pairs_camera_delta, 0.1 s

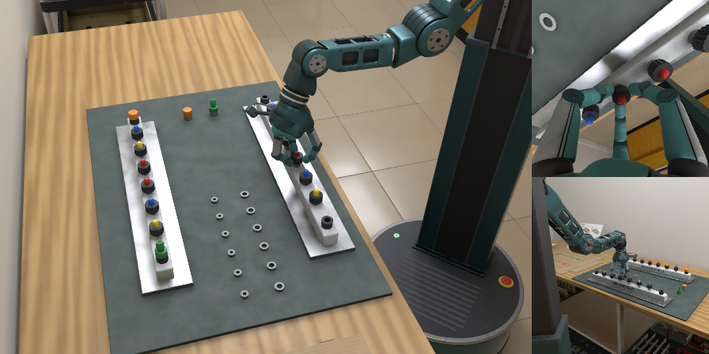R 69 -48 1363, 13 67 73, 75 -55 36, 27, tips 0 -20 152, 20 11 152, -19 11 152. Base. Camera 1804, 0 -75 -66

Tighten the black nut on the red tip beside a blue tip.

position x=+1 y=-1 z=-1 rotation rx=+0.0 ry=-20.7 rz=-18.5 grip=+5 thumb thumb_x=+0 thumb_y=-4 thumb_z=+0 index index_x=+3 index_y=+2 index_z=+0 middle middle_x=-3 middle_y=+2 middle_z=+0 | base forward=+0 left=+0 turn_left=+0.0
